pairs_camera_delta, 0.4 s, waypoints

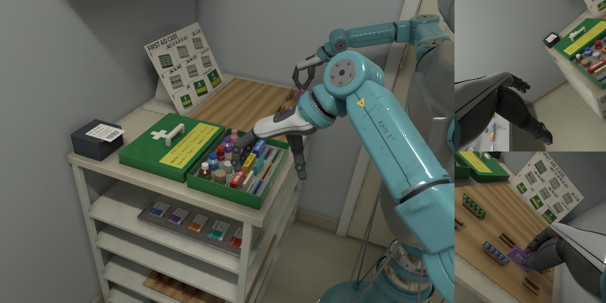R 303 -263 1448, -3 83 55, -92 -24 30, 3, tips 14 38 125, 20 56 124, 4 56 123. L 80 31 663, -4 83 55, 97 18 -19, 96, tips 15 12 123, 21 -106 124, 4 -106 125. Base. Camera 680, 4 -83 -55

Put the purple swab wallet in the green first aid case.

R: position x=-65 y=+75 z=-121 rotation rx=-1.6 ry=+0.2 rz=-1.0 grip=-3 thumb thumb_x=+0 thumb_y=+11 thumb_z=-4 index index_x=+0 index_y=-5 index_z=-2 middle middle_x=+0 middle_y=-5 middle_z=-3 | L: position x=+0 y=+0 z=+0 | base forward=+0 left=+0 turn_left=+0.0
